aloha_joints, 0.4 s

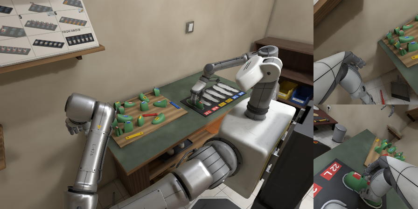R joints 80 93 -89 116 131 -49 -61, 513 -362 45, 1 0 -100, 16 99 0, 29, tips 15 28 134, 26 73 135, 7 73 135, -11 46 60. L joints 28 79 9 129 78 -98 44, 521 429 250, 0 0 -100, -100 0 0, 104, tips 9 10 133, 25 -112 135, 7 -113 135, -11 -113 131. Torso joints 588. Base. Camera -76 597 761, 60 -58 -56, -70 -71 -3
[0.486, 1.381, 0.154, 2.256, 1.364, -1.702, 0.772, 1.00, 0.009, 0.010, 0.133, 0.025, -0.112, 0.135, 0.007, -0.113, 0.135, -0.011, -0.113, 0.131, 1.397, 1.628, -1.553, 2.024, 2.284, -0.849, -1.064, 0.28, 0.015, 0.028, 0.134, 0.026, 0.073, 0.135, 0.007, 0.073, 0.135, -0.011, 0.046, 0.060, 0.588, 0.000, 0.000, 0.000]

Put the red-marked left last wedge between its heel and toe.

[0.487, 1.381, 0.154, 2.256, 1.363, -1.702, 0.772, 1.00, 0.009, 0.010, 0.133, 0.025, -0.112, 0.135, 0.007, -0.113, 0.135, -0.011, -0.113, 0.131, 1.385, 1.622, -1.556, 2.024, 2.277, -0.835, -1.068, 0.14, 0.017, 0.054, 0.126, 0.024, 0.061, 0.131, 0.006, 0.059, 0.130, -0.011, 0.045, 0.061, 0.587, 0.000, 0.000, 0.000]
